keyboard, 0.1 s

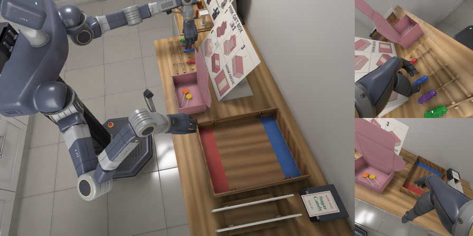R -36 745 364, -5 97 26, 98 0 18, 96, tips 15 -12 123, 21 106 124, 4 106 125, -13 107 122, -28 104 102. L 11 883 956, -1 100 6, -14 -6 99, 29, tips 15 -24 124, 24 -69 125, 7 -69 126, -10 -40 66, -21 -39 60. Base. Camera 1798, -5 88 47, 100 5 0

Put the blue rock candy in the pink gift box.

L> a1 f8 x1
